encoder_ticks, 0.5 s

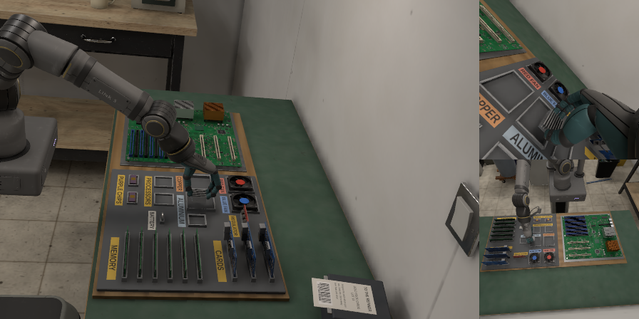R joints 65 41 47 92 -21 26 -18, 549 -209 58, -1 1 -100, 100 0 -1, 27, tips 13 19 104, 20 59 105, 5 59 105. Torso joints 544. Base. Camera 410 -1322 798, 17 85 -49, 98 -12 13
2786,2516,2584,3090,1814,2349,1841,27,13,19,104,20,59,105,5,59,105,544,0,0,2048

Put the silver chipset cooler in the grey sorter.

2831,2599,2595,2994,1815,2391,1744,12,14,35,100,19,50,103,5,49,102,544,0,0,2048
